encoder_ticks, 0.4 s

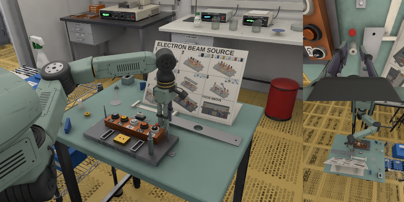R joints -41 105 86 94 75 93 37, 753 -63 48, 0 0 -100, 100 0 0, 34. Torso joints 617. Base. Camera 40 -482 595, 72 49 -49, 54 -84 -5
1578,3237,3028,3114,2904,3105,2466,34,617,0,0,2048

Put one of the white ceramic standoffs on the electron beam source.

1578,3237,3029,3113,2904,3105,2466,15,617,0,0,2048
